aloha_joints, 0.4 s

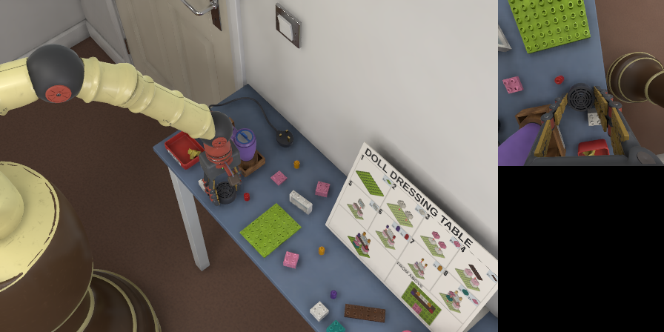R joints 42 11 66 66 0 37 -104, 448 -371 827, 0 0 -100, -89 47 0, 56. Torso joints 249. Base. Camera -242 -983 2392, 42 32 -85, 54 -84 -5
[0.727, 0.197, 1.148, 1.144, -0.004, 0.650, -1.811, 0.43, 0.249, 0.000, 0.000, 0.000]

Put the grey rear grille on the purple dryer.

[0.723, 0.148, 1.129, 1.173, -0.017, 0.688, -1.805, 0.36, 0.249, 0.000, 0.000, 0.000]
